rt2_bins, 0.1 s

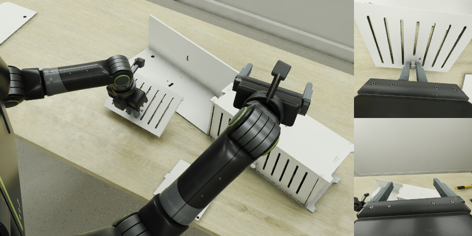R 649 90 485, 62 72 -29, 76 -65 0, 110. L 436 447 54, 19 10 -98, 61 -79 4, 16. Camera 242 -442 1096, 23 61 -76, 95 -30 5

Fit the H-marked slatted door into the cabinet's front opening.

0 128 128 128 128 128 128 0 134 127 128 136 116 126 255
